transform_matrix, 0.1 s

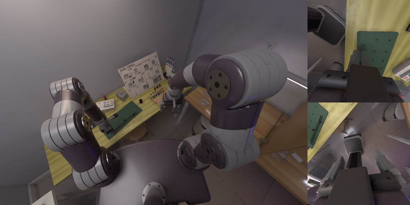R 316 -150 1115, 0 0 -100, 0 -100 0, 94. L 323 266 861, -1 0 -100, 87 49 0, 12. Base. Camera 11 -10 1677, 54 -8 -84, -14 -99 0
right matrix: 1.000 0.000 -0.002 0.316 0.000 -1.000 -0.001 -0.150 -0.002 0.001 -1.000 1.115; gripper: 0.094
left matrix: -0.490 0.872 -0.005 0.323 0.872 0.490 0.002 0.266 0.004 -0.004 -1.000 0.861; gripper: 0.012
base: 0.000 0.000 0.000

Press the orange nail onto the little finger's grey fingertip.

right matrix: 1.000 0.000 -0.001 0.317 0.000 -1.000 0.000 -0.150 -0.001 0.000 -1.000 1.115
left matrix: -0.490 0.872 -0.001 0.323 0.872 0.490 -0.004 0.265 -0.002 -0.003 -1.000 0.850
